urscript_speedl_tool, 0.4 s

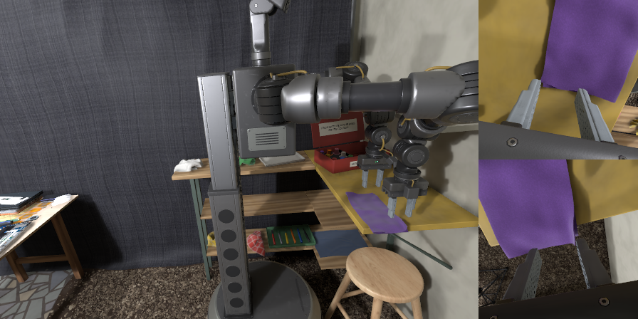R 481 489 684, 0 100 0, 100 0 -3, 44. L 493 489 894, 0 100 0, -100 0 3, 43. Base. Camera 548, -3 36 93, 100 8 0

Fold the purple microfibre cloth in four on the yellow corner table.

speedl(in_tool([-0.002, 0.001, -0.035, 0.00, 0.00, 0.00]), a=5) # right
rq_move(154) # right
speedl(in_tool([-0.001, 0.001, -0.037, 0.00, 0.00, 0.00]), a=5) # left
rq_move(156) # left
set_base([0.000, 0.000, 0.000])
